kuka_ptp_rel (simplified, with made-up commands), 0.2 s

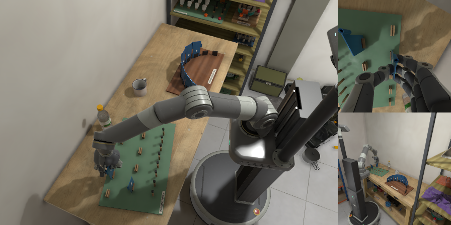R joints -27 51 -8 70 -12 61 3, 726 262 135, 13 0 -99, 99 1 13, 0, tips 0 -12 175, 30 8 177, 0 8 177, -30 7 178. Torso joints 860. Base. Camera 361 697 1338, 9 -55 -83, -99 -15 0

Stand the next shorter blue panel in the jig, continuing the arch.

PTP_REL {A1 -0.14, A2 -1.63, A3 -0.21, A4 -0.28, A5 -0.77, A6 2.30, A7 -0.74}
